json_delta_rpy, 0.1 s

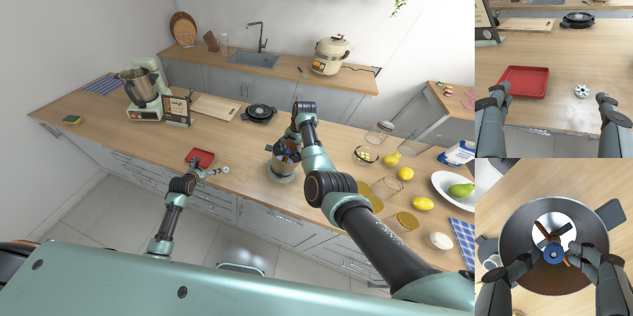R 661 -166 171, 0 -1 -100, 72 69 -1, 44, tips 0 -31 146, 12 30 147, -12 30 147. L 563 230 107, 81 -8 -57, -15 -99 -7, 126, tips 0 75 145, 12 -74 147, -12 -74 147. Base. Head 8 52. Camera 129 11 763, 61 9 -79, 14 -99 0

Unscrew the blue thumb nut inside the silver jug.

{"right": {"position": {"x": 0.6, "y": -0.3, "z": 0.6}, "rotation": {"roll": 0.0, "pitch": 0.0, "yaw": -11.7}, "grip": 0.34}}
